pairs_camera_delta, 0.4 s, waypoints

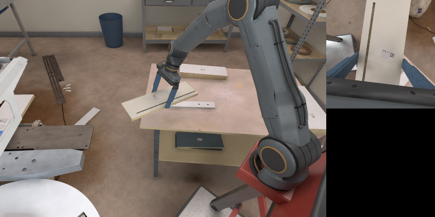R -13 -54 1073, -30 79 53, -52 -60 60, 126. Camera 939, 4 -72 -69

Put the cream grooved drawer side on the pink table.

position x=+116 y=-48 z=+86 rotation rx=+0.0 ry=+11.1 rz=+10.6 grip=-10
